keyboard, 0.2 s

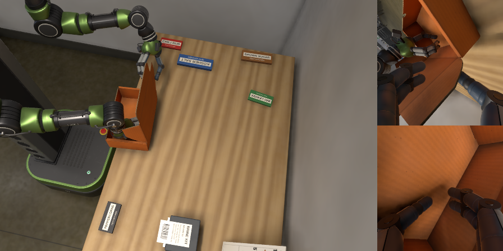R -179 1172 532, 48 80 37, 62 -61 50, 24, tips 0 -21 144, 12 21 147, -12 21 147. L -132 1052 718, -5 53 -85, 71 61 34, 46, tips 0 32 145, 12 -31 146, -12 -31 147. Base. Camera 1200, 2 91 42, 100 -2 0

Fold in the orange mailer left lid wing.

R> z31 L> a21 r1 s17 q2 j2 x1
